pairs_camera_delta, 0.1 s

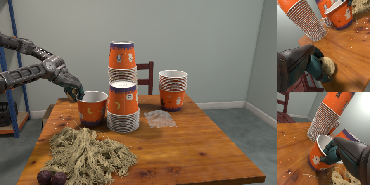R -321 38 1214, 13 91 39, 93 -25 28, 0, tips 16 42 125, 22 55 126, 5 51 125, -13 51 121. L -426 7 1507, -1 94 34, -97 -9 22, 59, tips 15 -5 125, 21 -80 125, 4 -79 125, -12 -77 122. Base. Camera 578, 1 -94 -34

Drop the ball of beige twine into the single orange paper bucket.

R: position x=-6 y=-21 z=-7 rotation rx=+0.3 ry=-0.2 rz=-0.4 thumb thumb_x=+0 thumb_y=+16 thumb_z=-6 index index_x=-1 index_y=-11 index_z=-4 middle middle_x=+0 middle_y=-3 middle_z=-2 ring ring_x=+0 ring_y=-3 ring_z=-1 | L: position x=+4 y=-48 z=-17 rotation rx=-0.2 ry=-0.2 rz=-0.1 grip=-16 thumb thumb_x=+1 thumb_y=-12 thumb_z=-1 index index_x=-1 index_y=+8 index_z=-1 middle middle_x=+0 middle_y=+6 middle_z=-1 ring ring_x=+0 ring_y=+0 ring_z=+0
